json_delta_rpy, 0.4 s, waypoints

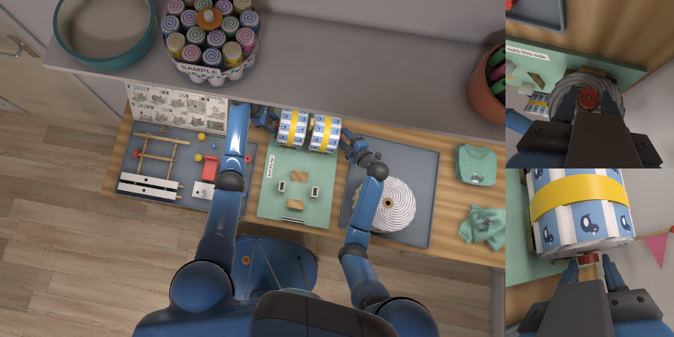R 679 -160 94, 69 51 -51, 59 0 80, 46. L 678 124 95, -4 -59 -81, 100 1 -5, 46. Base. Camera 209 128 1312, 22 4 -98, 18 -98 0

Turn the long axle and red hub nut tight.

{"right": {"position": {"x": -0.6, "y": 0.4, "z": -0.1}, "rotation": {"roll": -0.1, "pitch": -0.2, "yaw": 0.2}, "grip": 0.29}, "left": {"position": {"x": -0.8, "y": -0.3, "z": -0.6}, "rotation": {"roll": 0.0, "pitch": 0.2, "yaw": -0.1}, "grip": 0.30}, "base": {"forward": 0.0, "left": -0.1, "turn_left": 0.0}}
